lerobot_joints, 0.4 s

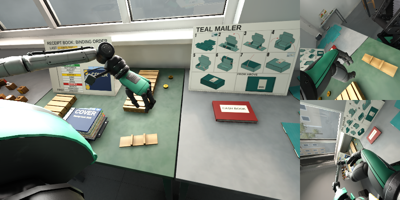R joints 114 86 -97 122 -15 45 -123, 425 -127 1136, -28 92 25, 70 38 -60, 19, tips 15 30 124, 24 64 125, 6 64 125, -10 40 66, -22 39 59. L joints 51 98 -52 114 129 -62 -75, 388 325 865, 1 -2 -100, -18 98 -3, 27, tips 15 -26 125, 24 -68 126, 7 -68 125, -10 -40 66, -22 -39 59. Torso joints 190. Base. Head 38 36. Camera 153 49 1239, 52 50 -69, 60 -79 -12
{"right_j1.pos": 113.9, "right_j2.pos": 86.1, "right_j3.pos": -96.5, "right_j4.pos": 122.0, "right_j5.pos": -14.6, "right_j6.pos": 44.6, "right_j7.pos": -123.4, "right_grip.pos": 20, "right_thumb_x.pos": 14.8, "right_thumb_y.pos": 29.9, "right_thumb_z.pos": 123.8, "right_index_x.pos": 23.9, "right_index_y.pos": 64.2, "right_index_z.pos": 125.4, "right_middle_x.pos": 6.1, "right_middle_y.pos": 64.3, "right_middle_z.pos": 125.0, "right_ring_x.pos": -9.7, "right_ring_y.pos": 40.4, "right_ring_z.pos": 65.8, "right_little_x.pos": -21.6, "right_little_y.pos": 38.7, "right_little_z.pos": 59.4, "left_j1.pos": 51.3, "left_j2.pos": 98.0, "left_j3.pos": -51.8, "left_j4.pos": 114.4, "left_j5.pos": 129.2, "left_j6.pos": -61.7, "left_j7.pos": -75.2, "left_grip.pos": 29, "left_thumb_x.pos": 14.9, "left_thumb_y.pos": -25.7, "left_thumb_z.pos": 124.5, "left_index_x.pos": 23.8, "left_index_y.pos": -68.1, "left_index_z.pos": 125.6, "left_middle_x.pos": 6.6, "left_middle_y.pos": -68.1, "left_middle_z.pos": 125.0, "left_ring_x.pos": -9.8, "left_ring_y.pos": -40.1, "left_ring_z.pos": 65.8, "left_little_x.pos": -21.5, "left_little_y.pos": -39.5, "left_little_z.pos": 59.0, "t1.pos": 190.0, "forward.pos": 0.0, "left.pos": 0.0, "turn_left.pos": 0.0, "pan.pos": 38.0, "tilt.pos": 35.7}

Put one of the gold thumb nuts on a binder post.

{"right_j1.pos": 113.7, "right_j2.pos": 86.2, "right_j3.pos": -96.6, "right_j4.pos": 121.7, "right_j5.pos": -14.2, "right_j6.pos": 45.0, "right_j7.pos": -123.8, "right_grip.pos": 20, "right_thumb_x.pos": 15.0, "right_thumb_y.pos": 30.2, "right_thumb_z.pos": 123.9, "right_index_x.pos": 23.8, "right_index_y.pos": 64.0, "right_index_z.pos": 125.4, "right_middle_x.pos": 6.1, "right_middle_y.pos": 64.1, "right_middle_z.pos": 125.0, "right_ring_x.pos": -9.7, "right_ring_y.pos": 40.4, "right_ring_z.pos": 65.8, "right_little_x.pos": -21.3, "right_little_y.pos": 38.7, "right_little_z.pos": 59.3, "left_j1.pos": 51.3, "left_j2.pos": 97.8, "left_j3.pos": -51.6, "left_j4.pos": 114.6, "left_j5.pos": 128.9, "left_j6.pos": -61.7, "left_j7.pos": -74.8, "left_grip.pos": 28, "left_thumb_x.pos": 15.1, "left_thumb_y.pos": -26.1, "left_thumb_z.pos": 124.5, "left_index_x.pos": 23.6, "left_index_y.pos": -68.5, "left_index_z.pos": 125.6, "left_middle_x.pos": 6.6, "left_middle_y.pos": -67.4, "left_middle_z.pos": 125.0, "left_ring_x.pos": -9.8, "left_ring_y.pos": -40.1, "left_ring_z.pos": 65.4, "left_little_x.pos": -21.4, "left_little_y.pos": -39.6, "left_little_z.pos": 58.3, "t1.pos": 190.0, "forward.pos": 3.0, "left.pos": -10.4, "turn_left.pos": -0.8, "pan.pos": 38.0, "tilt.pos": 35.7}
